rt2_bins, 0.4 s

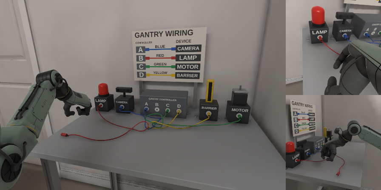R 579 169 73, 19 40 -90, 84 -54 -6, 13, tips 22 34 128, 23 79 131, 8 53 90, -13 48 80. Base. Camera -56 -396 398, 90 32 -29, 32 -95 -3

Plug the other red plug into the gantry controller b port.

0 90 129 116 131 119 185 227 128 128 128 128 128 128 128 128 128 128 128 128 128 128 128
